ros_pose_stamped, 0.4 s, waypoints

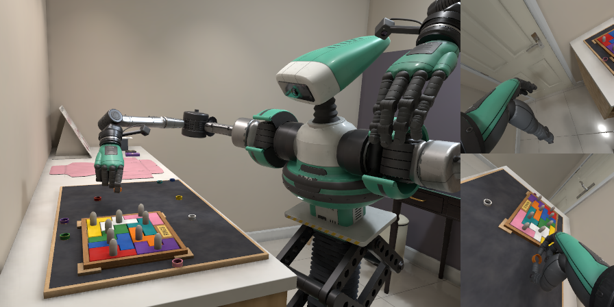R 549 -352 72, 0 0 -100, 35 94 0, 7, tips 18 31 106, 18 62 108, 6 43 65, -10 41 59, -21 41 53. L 401 348 308, 0 0 -100, -100 0 0, 96, tips 15 12 123, 21 -106 124, 4 -106 125, -13 -107 122, -28 -104 102. Base. Camera 902 573 348, -63 -76 -16, -77 63 4
right_pose: {position: {x: 0.5494, y: -0.3522, z: 0.0716}, orientation: {x: -0.177, y: -0.984, z: 0.002, w: 0.000}}
right_gripper: {position: 0.0071}
right_thumb: {thumb_x: 0.0182, thumb_y: 0.0306, thumb_z: 0.1064}
right_index: {index_x: 0.0179, index_y: 0.0620, index_z: 0.1080}
right_middle: {middle_x: 0.0060, middle_y: 0.0434, middle_z: 0.0650}
right_ring: {ring_x: -0.0096, ring_y: 0.0409, ring_z: 0.0587}
right_little: {little_x: -0.0211, little_y: 0.0407, little_z: 0.0528}
left_pose: {position: {x: 0.4015, y: 0.3479, z: 0.3082}, orientation: {x: 0.707, y: -0.707, z: 0.001, w: 0.001}}
left_gripper: {position: 0.0960}
left_thumb: {thumb_x: 0.0151, thumb_y: 0.0120, thumb_z: 0.1231}
left_index: {index_x: 0.0211, index_y: -0.1057, index_z: 0.1242}
left_middle: {middle_x: 0.0040, middle_y: -0.1062, middle_z: 0.1253}
left_ring: {ring_x: -0.0125, ring_y: -0.1069, ring_z: 0.1216}
left_little: {little_x: -0.0281, little_y: -0.1044, little_z: 0.1022}
base: {forward: 0.0000, left: 0.0000, turn_left: 0.000}

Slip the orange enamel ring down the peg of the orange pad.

right_pose: {position: {x: 0.5687, y: -0.2518, z: 0.0719}, orientation: {x: -0.178, y: -0.984, z: -0.001, w: 0.000}}
right_gripper: {position: 0.0000}
right_thumb: {thumb_x: 0.0171, thumb_y: 0.0326, thumb_z: 0.1054}
right_index: {index_x: 0.0188, index_y: 0.0572, index_z: 0.1060}
right_middle: {middle_x: 0.0060, middle_y: 0.0444, middle_z: 0.0644}
right_ring: {ring_x: -0.0106, ring_y: 0.0417, ring_z: 0.0578}
right_little: {little_x: -0.0208, little_y: 0.0407, little_z: 0.0526}
left_pose: {position: {x: 0.4019, y: 0.3473, z: 0.3083}, orientation: {x: 0.707, y: -0.707, z: 0.000, w: 0.000}}
base: {forward: -0.0004, left: 0.0001, turn_left: 0.000}
